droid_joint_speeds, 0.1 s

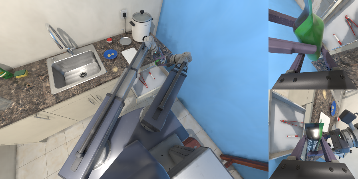R joints 62 18 18 47 -82 15, 423 -503 447, 70 23 -68, 68 8 73, 49. L joints -52 175 189 33 -76 10, 457 -555 414, -27 -51 -81, 53 62 -57, 53. Torso joints 741. Camera 16 -33 1050, 40 -22 -89, -48 -88 0

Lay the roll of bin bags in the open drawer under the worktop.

[0.00, 0.000, 0.000, 0.00, 0.00, 0.00, 0.00, 0.00, 0.000, 0.000, 0.00, 0.00, 0.00, 0.47, 0.000]
